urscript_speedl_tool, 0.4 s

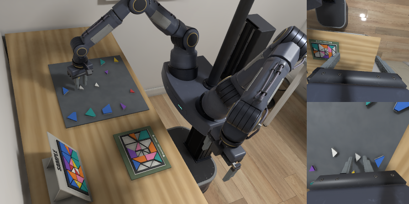R -200 963 998, 0 100 0, -75 0 -66, 31. L 323 728 473, 0 100 0, 43 0 -90, 110. Base. Camera 1000, 12 71 69, 99 -16 0

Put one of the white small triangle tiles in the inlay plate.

speedl(in_tool([0.002, 0.002, 0.009, 0.00, 0.00, -0.02]), a=5) # right
rq_move(184) # right
speedl(in_tool([0.000, 0.000, 0.000, 0.00, 0.00, 0.00]), a=5) # left
rq_move(0) # left
set_base([0.000, 0.000, 0.000])
